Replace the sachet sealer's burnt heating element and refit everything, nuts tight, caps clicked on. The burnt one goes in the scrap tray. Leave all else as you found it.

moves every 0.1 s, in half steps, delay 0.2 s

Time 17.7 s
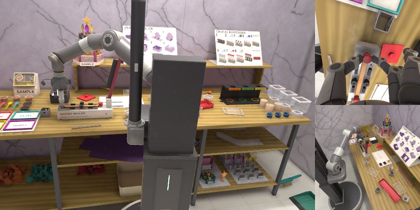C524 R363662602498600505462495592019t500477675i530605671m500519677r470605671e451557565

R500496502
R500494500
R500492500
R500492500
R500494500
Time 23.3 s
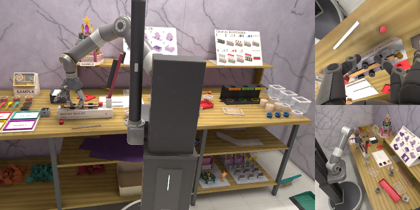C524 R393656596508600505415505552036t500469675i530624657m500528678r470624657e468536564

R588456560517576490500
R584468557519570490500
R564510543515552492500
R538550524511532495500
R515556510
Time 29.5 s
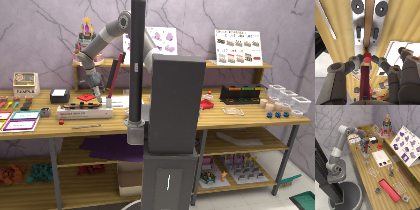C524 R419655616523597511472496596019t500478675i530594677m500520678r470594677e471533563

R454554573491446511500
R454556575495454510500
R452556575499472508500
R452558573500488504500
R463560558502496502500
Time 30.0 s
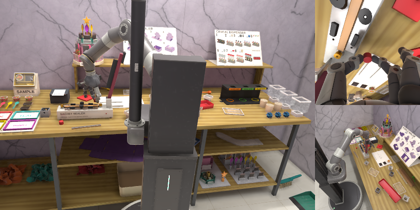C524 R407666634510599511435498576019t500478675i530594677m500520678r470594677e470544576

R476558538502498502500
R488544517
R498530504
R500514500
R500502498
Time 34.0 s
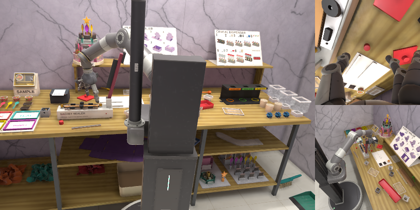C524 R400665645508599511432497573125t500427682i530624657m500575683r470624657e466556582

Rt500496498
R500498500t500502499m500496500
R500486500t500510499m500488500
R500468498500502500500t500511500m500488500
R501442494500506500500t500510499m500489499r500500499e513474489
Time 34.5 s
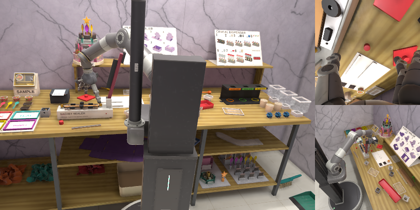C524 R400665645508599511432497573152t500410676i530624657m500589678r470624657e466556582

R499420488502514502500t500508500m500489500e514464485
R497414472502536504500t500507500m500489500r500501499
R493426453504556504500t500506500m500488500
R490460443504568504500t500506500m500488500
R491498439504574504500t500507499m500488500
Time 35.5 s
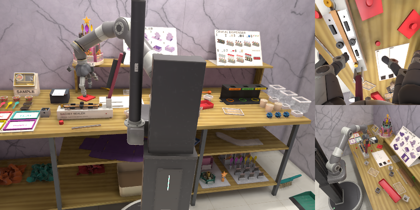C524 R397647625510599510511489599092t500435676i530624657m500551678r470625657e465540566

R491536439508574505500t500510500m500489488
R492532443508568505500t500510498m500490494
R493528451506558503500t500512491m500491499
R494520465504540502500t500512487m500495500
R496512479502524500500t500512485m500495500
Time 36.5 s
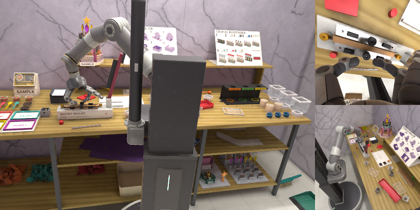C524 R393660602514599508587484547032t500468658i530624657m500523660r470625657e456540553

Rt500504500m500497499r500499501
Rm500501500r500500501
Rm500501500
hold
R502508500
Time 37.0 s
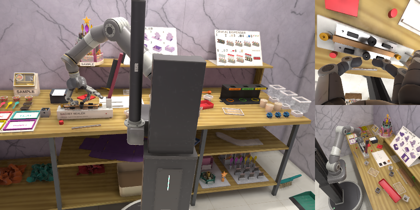C524 R393660602514599508586484548025t500474658i530624657m500522660r470625657e456540553

R504518502r500501499
R502522502
R500520500
R500512498r500502498
hold
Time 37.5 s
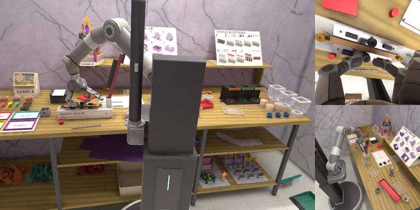C524 R394663603514599508586484548026t500474658i530624657m500523660r470623658e455542553

hold
R500500500498498500500t500504500m500496500r500502498
R500500500498496500500t500505500m500495500
R500500500500492500500m500495500
R500498500500488500500t500504500m500495500
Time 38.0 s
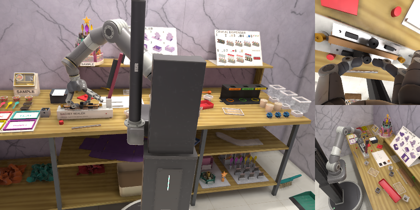C524 R394665602514599507586484549022t500476658i530624657m500521660r470622659e455542554

R502498500500472500500t500498500m500495500
R502500502500454500500t500502498m500494497r500502498
R502500500500444500500t500510494i500497503m500484490r500499501
R500500500500448502500t500517490i500493506m500475483r500495504
R500500498500468502500t500519489i500492506m500472480r500492506
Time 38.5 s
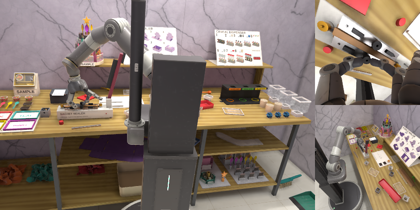C524 R394665603511599511569484571016t500477658i530624657m500517660r470622660e456541554

Rt500521488i500492506m500470479r500492506
Ri500492506m500469479r500492506
Ri500492505r500492505
R500500500500494500500t500519489i500492505m500470480r500493505
R500500500500456500500t500516490i500492505m500474483r500495503
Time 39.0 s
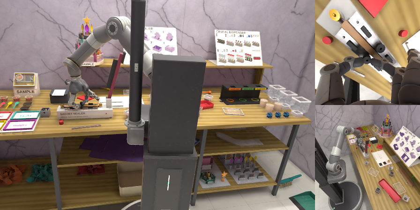C524 R394665603508599513553485583015t500479658i530613667m500517661r470611668e459539555

R500500500500414500500t500514492i500492505m500477486r500496502e532482522
R500500500500396500500t500513493i500492505m500479487r500499500
R500500500500394500500t500512493m500480488r500498501
R500500500500398500500t500511494i500497501m500481489r500496502
R500500500500400502500i500499500m500482489
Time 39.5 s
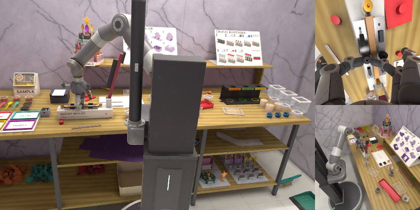C524 R393665603499599515491485598015t500479658i530600674m500517661r470604672e464536559

R500500500500402502500i500499500m500483490r500497502
R500500500500406500500t500510495i500497501r500497501
R498500500500410498500
R498500500500412500500r500499500
R498500500498424500500r500497501e536528556
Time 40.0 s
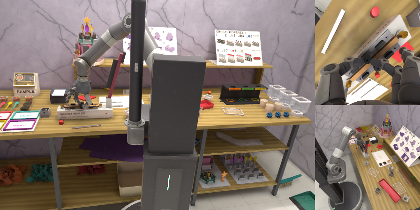C524 R393664602486599508415484550015t500478658i530596676m500517661r470598675e476535570

R498500500500458500500
R498500500500488500500
hold
hold
R500500500t500506497m500489494
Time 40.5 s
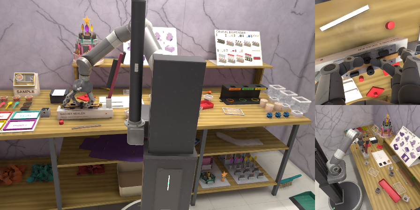C524 R393664602485599501401485508015t500478659i530595676m500517661r470595676e482539580

R502500502500506500500t500502499m500497499
R502500502500538500500t500499500m500501500
R502500502500572500500t500497500m500503500
R500502500500588500500t500496500m500504500
R500500500500590500500t500496500m500504500
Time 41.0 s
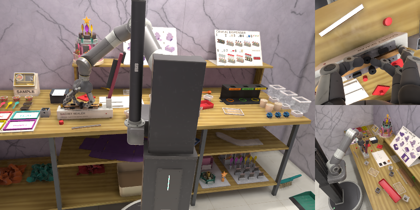C524 R393664603485599505408485535018t500477658i530595676m500518661r470595676e479537576

R500500500500590500500t500496500
R500498500500596500500t500499500i500505497m500502500r500506497
R500500498500598498500t500501500i500516491m500501499r500516491e460502459
R500500500500602498500t500502500i500520488r500520488
R502500500502606498500i500519488m500500499r500519487
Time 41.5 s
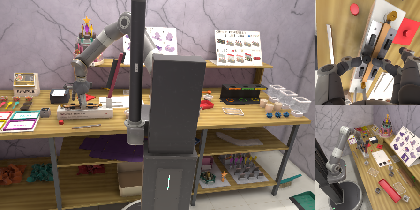C524 R393664603494599514463485592026t500473658i530598675m500522661r470598675e471535566

R500500498502608498500i500514490r500514490
R498500498500610500500r500508494
R500500500500610500500i500504496r500504497
R500500500500602500500i500502498r500502498
R500500500500564498500e484516500
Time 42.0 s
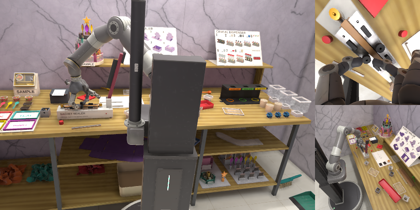C524 R394664603511599511569485571024t500475658i530622659m500522660r470622659e458540556

R500500500500522498500i500502499
Rr500501499
hold
Rt500504499m500497500
R500500500500498500500t500505499m500495500
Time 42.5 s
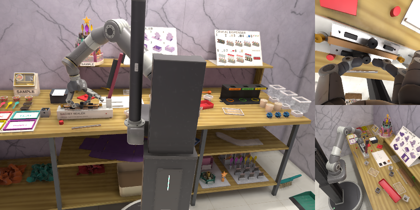C524 R394664603514599507586484548024t500475658i530625657m500522660r470624657e456542556

R502500502500496500500m500495500
R502500502500494500500t500499500m500495500
R504500502500488500500m500495500
R504500502500452502500t500501499m500498499
R502500500500414502500t500506497i500497503m500494496r500496504
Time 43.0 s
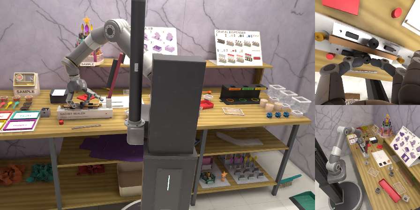C524 R394664603514599508583484553017t500476658i530625657m500516660r470624657e456542556

R502500498500396500500t500509495i500493506m500490493r500493506
R502500500500392500500t500510495i500491508m500488493r500492506
R504498500500394500500t500511496i500492506m500486493r500492506
R504498500500394500500i500491506r500492506
R504500500500396500500i500494504m500486492r500492505
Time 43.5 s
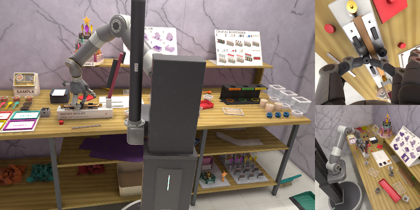C524 R393665603503599515515485598016t500477658i530617663m500516660r470617663e462537559

R504500502500400502500r500492505
R504500502500404502500t500509495i500502499m500485491r500492505e547502551
R504500502500408500500r500492505
R504500502500410500500r500492505
R502500502498412500500r500492504
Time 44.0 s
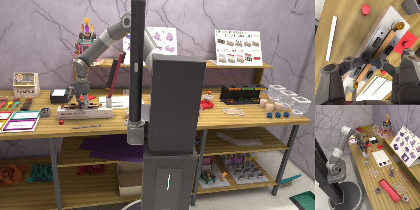C524 R393664602487599510422484561016t500478658i530606672m500517661r470603672e476535571

R502500502498418500500e536528556
R502500502500448500500
R502500502500482500500
hold
hold
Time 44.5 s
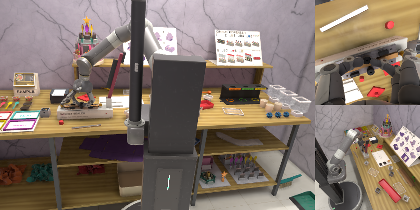C524 R393664602484599501402484508016t500478658i530607671m500517661r470596676e483540581

R502500502500500500500t500507496m500487493r500499500
R502500502500506500500t500503499m500495498
R502500502500538500500t500499500m500501500r500501500
R502500502500572500500t500498500m500502500r500501500
R502500502500586500500t500496500m500503500
R500500498500590500500t500496500m500503500
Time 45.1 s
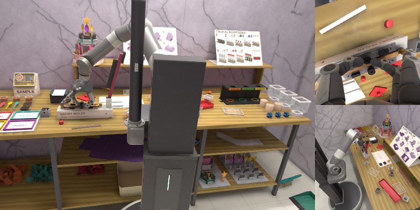C524 R393664603485599504405484527017t500478658i530607671m500518661r470596676e480537577

R498500498500592500500e463492456
R498498498500594498500t500499500i500508494m500502500r500514492
R500498500500598498500t500501500i500507495r500518489
R498500500502604500500i500513490m500501499r500522486
R500500498502606500500r500516489
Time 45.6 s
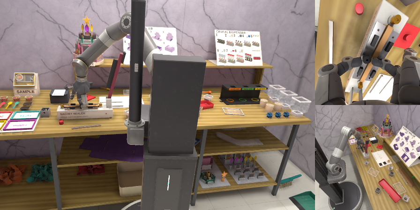C524 R394665603493599513454485587024t500474658i530609670m500521661r470599674e472535567

R500500498500608498500t500501500i500509493r500509493
R500500500500608498500i500505495r500504496
R500502500500608500500i500504496r500502498e469524489
R500500500500604500500i500505496r500505496
R502500500500566500500i500503497r500503497
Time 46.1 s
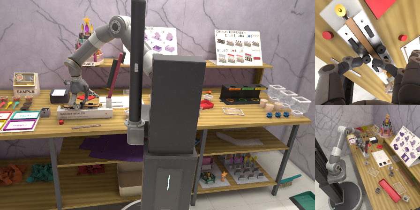C524 R394665603510599512561485578023t500475658i530620661m500522660r470620661e459540557

Ri500504496r500503497
Ri500502498
R500500500
R500500502500500498500t500503500m500497500
R502500502500498500500t500505500m500495500
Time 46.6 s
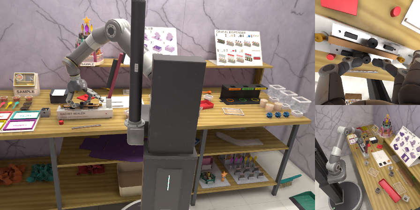C524 R394664603513599507586485548023t500476658i530624657m500522660r470624657e457542557

R502500500500496500500t500500499m500495500
R504500500500494500500t500499500m500495500
R502500500500488500500m500495500
R502500500500452500500m500495500
R500500500500412500500t500502499m500498499
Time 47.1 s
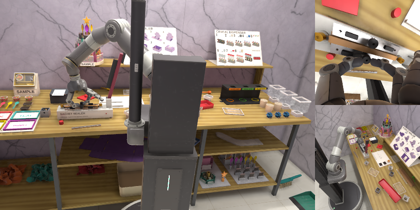C524 R394664603513599508584485552017t500476658i530625657m500516660r470624657e457542557

R500500500500398500500t500506498i500495505m500493496r500495504
R500500498500394500500t500509496i500493506m500488493r500493506
R500500498500394502500t500510496i500493506m500486492r500492506
R502500498500394502500t500511495i500492506m500484491r500492506e544484537
R502500500500396500500t500510495i500492506r500492506
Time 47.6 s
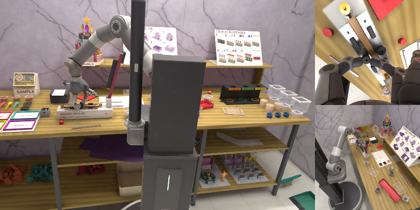C524 R394664603504599515525484595016t500477658i530621660m500516661r470621660e463538559

R502500500500402500500i500492506r500492505
R502500500498408500500i500492505r500492505
R502500500498410500500i500492505r500492505
R502500500500412500500i500493504r500492505
R504502500500414500500i500493504r500492504e538520554
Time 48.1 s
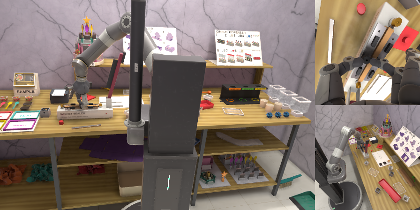C524 R393664603490599512435484574016t500477658i530609669m500516661r470608669e474535570

R504500500498416500500r500492504
R504500502498446500500
R504500502500482500500i500497501r500496502
R504500500500498500500
hold
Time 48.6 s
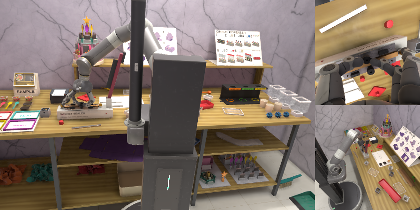C524 R393664602484599501402484509016t500477658i530600674m500516661r470597675e483540582

Rt500508496i500498501m500486492
Rt500503499i500499500m500494497
Rt500499500i500501500m500501500r500501500
R502502502498532498500t500498500m500502500e483488476
R502502502498568500500t500496500i500501500m500503500
R500500500500586500500t500495500m500504500r500499500
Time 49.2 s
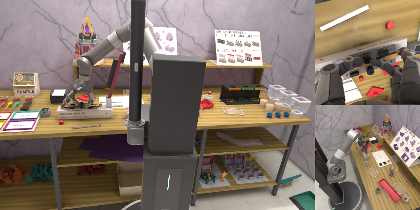C524 R393664603484599501402484511017t500478658i530598675m500518661r470596676e483540582

R500498498500590498500t500498500
R500498498502592498500i500503498m500504500r500503498
R498500500502594500500t500501500i500514491m500502499r500516491
R498500500500598500500t500502500i500520487r500517491
R500500500500602500500m500499499r500516490
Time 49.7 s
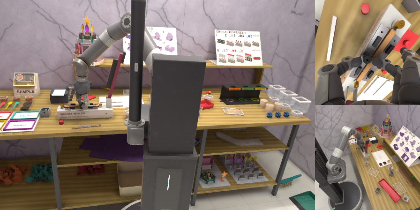C524 R394664603491599512443485581025t500474658i530600674m500523661r470597675e474535569

R500500500500604498500i500512491r500514490
R500498500500608498500i500507494r500511491
R500500500502608500500i500505496r500508494
R500500500502608500500
R500500500500608498500
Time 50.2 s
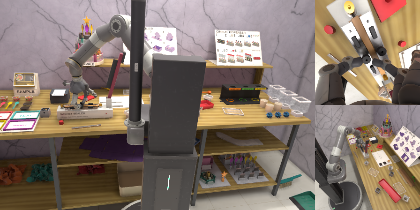C524 R394664603507599513548485586023t500475658i530623659m500522660r470622659e460538557

R500502500500574498500e482520500
R500500500500528500500i500500499
Ri500501499r500500499
hold
Rt500502500m500498500r500501499
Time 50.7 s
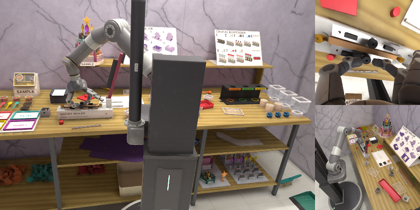C524 R394664603514599507587485548023t500475658i530623658m500522660r470624658e456542556

R502502500t500505500m500495500
R502500500500496500500m500495500
R502500500500494500500t500500499m500495500
R504500500500490500500t500499499m500495500
R504500500500460500500t500502498i500499501m500496498r500499501
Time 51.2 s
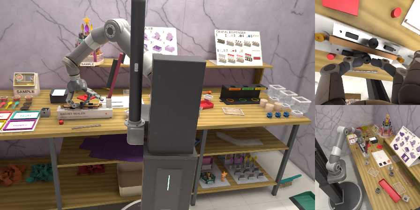C524 R394664603513599507585485550017t500478659i530625657m500518660r470625657e456542556

R502500500500420500500t500507497i500494505m500493495r500493506
R502500500500400500500t500510495i500493506m500488492
R502500500500394500500i500492506r500492506
R502500502500392500500t500510496i500492506m500486492r500492506
R502500502500394500500i500492506r500492506
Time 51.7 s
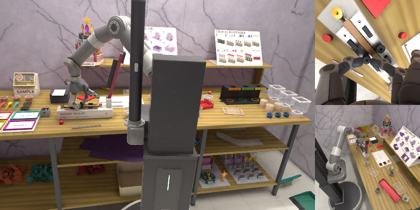C524 R394664603505599515530485594016t500477658i530618662m500517660r470618663e462537558

R504500502500398502500i500492505r500492505
R504500502500400502500i500492505r500492505
R504500502500402500500i500492505r500492505
R502500502500406500500i500492505m500485491r500492505
R502500502500408500500i500492505r500492504
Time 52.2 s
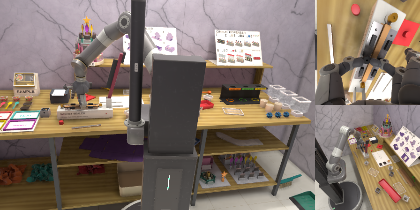C524 R393664603490599512437484576016t500478658i530606671m500517661r470605671e473534567

R502500502500412500500
R502500502498416500500e542528561
R502500502498440500500r500497501
R502500500500476500500
hold
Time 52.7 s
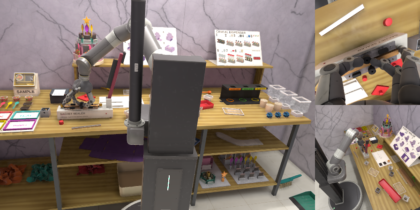C524 R393664602485599502402485513016t500478658i530598675m500517661r470597675e481538579

R502500502
Rt500508496m500486491
Rt500504499m500493497
Rt500499500m500501500
R502500502500526500500t500498500m500502500
R502500502500564500500t500496500m500503500
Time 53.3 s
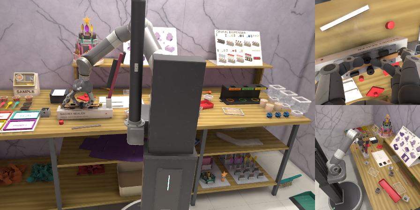C524 R393664602485599501402485508016t500478658i530598676m500517661r470595676e482540581

R500500498500584500500m500503500
R498500498500588500500t500498500i500502499m500503500r500502499
R498500500500590500500i500514492r500515492e466490458
R498498500500594500500t500501500i500515491m500501499r500517491
R500498500502598500500i500513491r500516490
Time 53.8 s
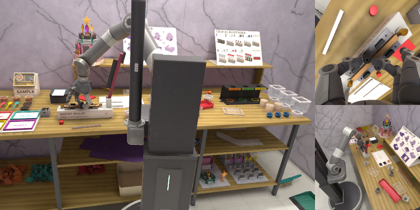C524 R394664603489599510428485567023t500475658i530599675m500522661r470596675e476536572

R500500498502600500500i500510493r500515489
R500500498500604498500i500511491r500511491
R500500500500608498500
R500500500500610500500r500503497
R500500500500608500500r500502499
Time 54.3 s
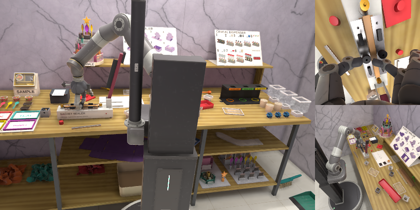C524 R394664603503599515516485598023t500476658i530620661m500522660r470621660e465536561

R500500502500608498500e471526493
R500502500500578498500
R500502498500532500500
R502500500502506500500
hold
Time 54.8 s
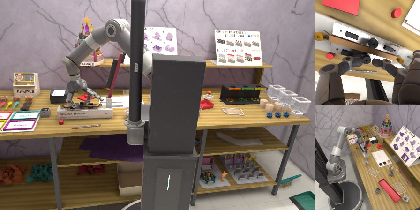C524 R394664603514599507586485549023t500476658i530623658m500522660r470624658e457542557

Ri500502498m500499500r500501499
Rm500495500
R502500502500496500500
R502500502500494500500m500495500
R502500500500492500500m500495500
